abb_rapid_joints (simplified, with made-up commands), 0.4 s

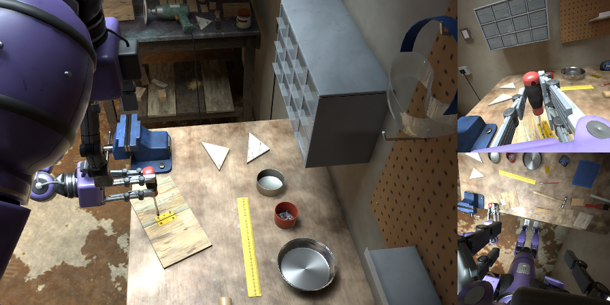R joints 129 47 -65 80 -56 115 -107, 413 5 624, 1 0 -100, 0 -100 0, 128. L joints 52 85 -109 142 -49 -91 -52, 397 312 183, 98 13 -17, 13 -99 4, 31. Torso joints 550. Camera 526 -418 1042, 8 68 -73, 99 -11 0
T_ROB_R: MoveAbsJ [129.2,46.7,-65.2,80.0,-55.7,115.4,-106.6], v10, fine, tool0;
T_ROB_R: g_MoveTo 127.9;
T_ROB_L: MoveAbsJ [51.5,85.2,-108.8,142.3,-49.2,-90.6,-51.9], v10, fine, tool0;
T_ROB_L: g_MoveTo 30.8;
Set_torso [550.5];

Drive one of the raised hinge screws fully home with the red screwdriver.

T_ROB_R: MoveAbsJ [129.1,46.6,-65.3,79.8,-55.7,115.4,-106.7], v10, fine, tool0;
T_ROB_L: MoveAbsJ [50.8,83.7,-108.4,141.6,-48.3,-92.0,-51.8], v30, fine, tool0;
T_ROB_L: g_MoveTo 0.4;
